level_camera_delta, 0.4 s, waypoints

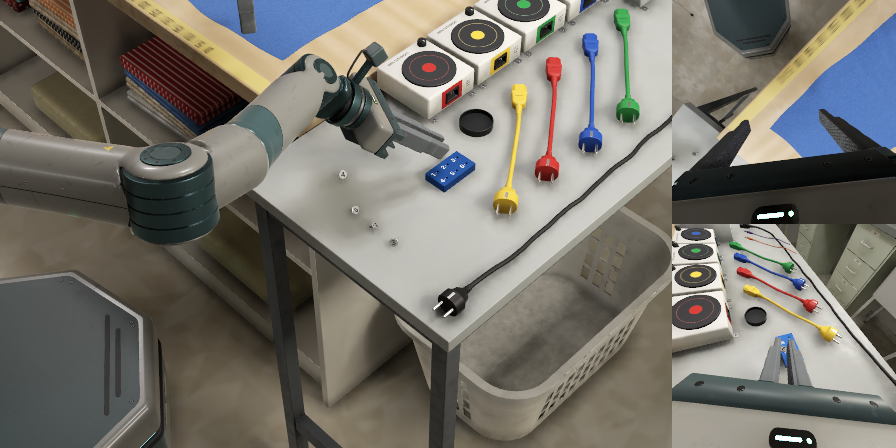R 101 1178 1238, 71 67 22, 30 -1 -96, 11. L -199 1106 1523, 0 100 0, -13 0 99, 128. Camera 1235, -3 74 68, 100 4 0

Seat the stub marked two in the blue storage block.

R515509500506505481489 L500500500500500500500
